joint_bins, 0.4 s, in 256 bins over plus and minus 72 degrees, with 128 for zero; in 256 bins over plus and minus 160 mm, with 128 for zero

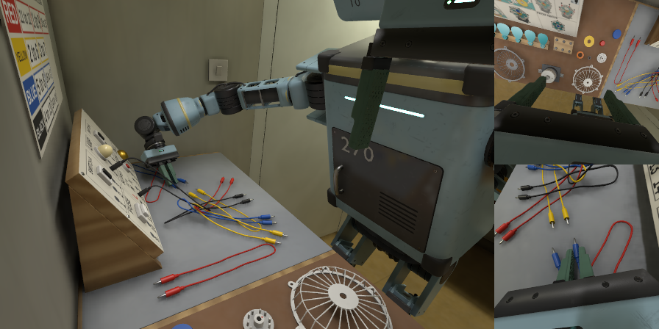R joints 84 63 -85 54 131 -92 -123, 441 -466 16, -21 68 -70, 96 29 0, 10. L joints 148 47 -98 109 122 -101 63, 397 220 369, 0 0 -100, 0 -100 0, 110. Torso joints 463. Base. Camera 621 319 441, -47 -79 -41, -87 48 7

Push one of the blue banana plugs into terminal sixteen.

129 130 129 132 127 128 131 1 128 128 128 128 128 128 128 255 128 128 128 128
